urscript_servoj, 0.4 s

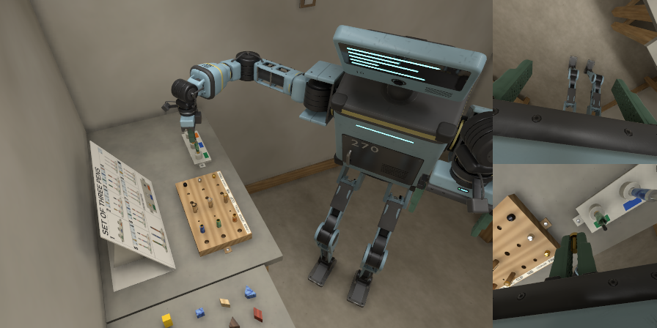R joints 120 106 -89 98 -90 94 -130, 302 -652 154, 1 0 -100, -85 -53 0, 8. L joints 142 34 -79 86 -68 116 -120, 484 193 412, 0 0 -100, 0 -100 0, 110. Torso joints 411. Base. Camera 1069 91 988, -61 -40 -68, -53 85 -2
servoj([2.0920, 1.8445, -1.5569, 1.7096, -1.5782, 1.6407, -2.2701]) # right
rq_move(236) # right
servoj([2.4839, 0.5943, -1.3784, 1.5068, -1.1833, 2.0194, -2.1003]) # left
rq_move(0) # left
set_torso([0.411])
set_base([0.000, 0.000, 0.0000])

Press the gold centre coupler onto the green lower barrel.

servoj([2.1532, 1.9323, -1.5304, 1.7011, -1.5960, 1.7322, -2.3687]) # right
rq_move(254) # right
servoj([2.4797, 0.5954, -1.3803, 1.5090, -1.1851, 2.0166, -2.1010]) # left
set_torso([0.412])
set_base([0.000, 0.000, -0.0001])
